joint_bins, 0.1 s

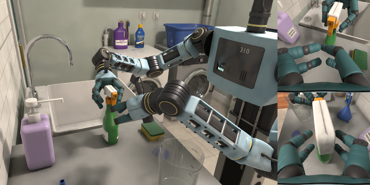R joints 40 36 -24 85 -81 80 -150, 552 -134 1042, 13 86 -50, 99 -14 0, 46, tips 19 -31 131, 19 31 131, -19 31 131, -19 -31 131. L joints 40 19 -31 98 -112 70 -119, 548 -20 1064, 29 -80 -53, -94 -34 0, 0, tips 1 -1 132, 19 -13 105, -19 -12 106, -19 12 106. Torso joints 740. Camera 755 523 1393, -40 -82 -41, -91 42 5

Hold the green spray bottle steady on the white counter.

128 128 128 128 128 128 128 104 128 130 127 128 126 128 128 126 128 128 130 128 128 128 128 128 128 128 128 0 128 128 128 128 128 128 128 128 128 128 128 128 128
